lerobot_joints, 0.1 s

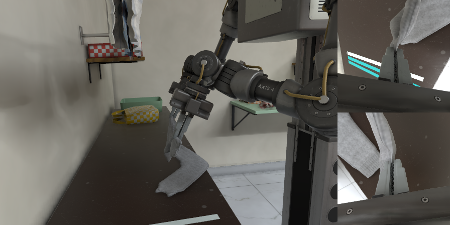R joints 13 28 -59 126 16 -95 -35, 405 -155 962, 45 -1 -89, 88 -14 45, 3. L joints 16 19 -57 118 30 -97 -67, 442 119 962, 41 -1 -91, -90 11 -41, 3. Torso joints 928. Base. Camera 562 751 1162, -15 -97 -20, -99 16 -4
{"right_j1.pos": 13.1, "right_j2.pos": 28.2, "right_j3.pos": -58.6, "right_j4.pos": 125.7, "right_j5.pos": 16.1, "right_j6.pos": -95.5, "right_j7.pos": -35.1, "right_grip.pos": 3, "left_j1.pos": 16.3, "left_j2.pos": 19.3, "left_j3.pos": -57.3, "left_j4.pos": 117.7, "left_j5.pos": 29.6, "left_j6.pos": -97.4, "left_j7.pos": -66.6, "left_grip.pos": 3, "t1.pos": 928.0, "forward.pos": 0.0, "left.pos": 0.0, "turn_left.pos": 0.0}

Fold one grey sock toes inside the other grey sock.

{"right_j1.pos": 13.3, "right_j2.pos": 30.7, "right_j3.pos": -63.4, "right_j4.pos": 129.3, "right_j5.pos": 12.8, "right_j6.pos": -97.6, "right_j7.pos": -26.0, "right_grip.pos": 4, "left_j1.pos": 16.9, "left_j2.pos": 22.6, "left_j3.pos": -62.8, "left_j4.pos": 121.5, "left_j5.pos": 29.4, "left_j6.pos": -98.5, "left_j7.pos": -62.2, "left_grip.pos": 3, "t1.pos": 928.4, "forward.pos": 0.0, "left.pos": 0.0, "turn_left.pos": 0.0}
